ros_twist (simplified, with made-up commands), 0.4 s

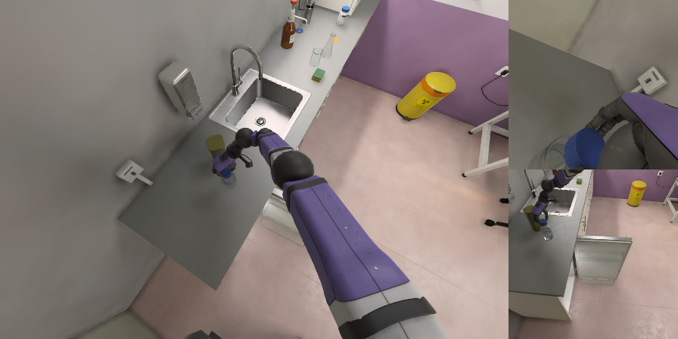R 501 -248 1074, 0 0 -100, 62 79 0, 40, tips 16 17 122, 25 72 123, 7 72 123, -8 28 65, -17 31 57. Base. Camera 229 -50 1851, 19 -33 -92, -86 -50 0

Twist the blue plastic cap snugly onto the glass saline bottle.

twist: {linear: {x: -0.008, y: 0.004, z: -0.024}, angular: {x: 0.00, y: 0.00, z: -0.12}}
gripper: {position: 0.024}
thumb: {thumb_x: 0.000, thumb_y: 0.003, thumb_z: -0.001}
index: {index_x: -0.001, index_y: -0.004, index_z: -0.001}
middle: {middle_x: -0.001, middle_y: -0.005, middle_z: -0.003}
ring: {ring_x: -0.002, ring_y: 0.002, ring_z: -0.003}
little: {little_x: 0.000, little_y: 0.000, little_z: 0.000}
cmd_vel: {linear: {x: 0.000, y: 0.000}, angular: {z: 0.000}}
